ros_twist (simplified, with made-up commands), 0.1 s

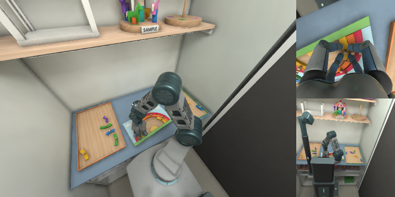R 344 30 38, 2 -5 -100, 88 48 -1, 29, tips 0 -24 157, 21 0 156, 0 24 157, -23 0 157. Base. Camera 12 128 784, 62 -30 -73, -44 -90 0

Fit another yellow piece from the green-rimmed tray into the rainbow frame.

twist: {linear: {x: 0.004, y: 0.000, z: 0.042}, angular: {x: 0.00, y: 0.00, z: 0.00}}
gripper: {position: 0.032}
thumb: {thumb_x: 0.000, thumb_y: 0.016, thumb_z: -0.001}
index: {index_x: 0.000, index_y: 0.000, index_z: 0.000}
middle: {middle_x: 0.000, middle_y: -0.010, middle_z: 0.008}
ring: {ring_x: 0.000, ring_y: 0.000, ring_z: 0.000}
cmd_vel: {linear: {x: 0.000, y: 0.000}, angular: {z: 0.00}}
